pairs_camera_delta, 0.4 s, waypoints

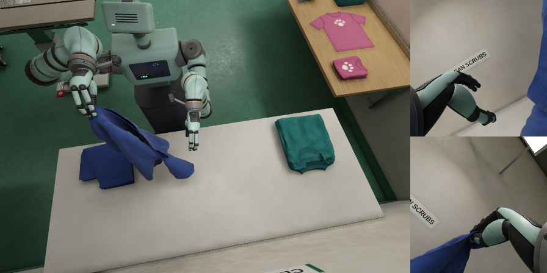R -286 -59 482, 13 94 31, 10 30 -95, 0, tips 14 31 105, 19 42 105, 3 37 104. L -58 17 697, -19 75 63, -27 -66 70, 61, tips 13 -3 104, 17 -76 105, 3 -76 105. Base. Camera 1147, 0 -37 -93

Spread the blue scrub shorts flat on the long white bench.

R: position x=-1 y=+0 z=+0 thumb thumb_x=+5 thumb_y=+41 thumb_z=-27 index index_x=-6 index_y=-28 index_z=-18 middle middle_x=+2 middle_y=-12 middle_z=-8 | L: position x=+14 y=-10 z=+4 rotation rx=-0.7 ry=-3.9 rz=+1.6 grip=+1 thumb thumb_x=+0 thumb_y=+1 thumb_z=+0 index index_x=+0 index_y=-1 index_z=+0 middle middle_x=+0 middle_y=+0 middle_z=+0 | base forward=+0 left=+0 turn_left=+0.0
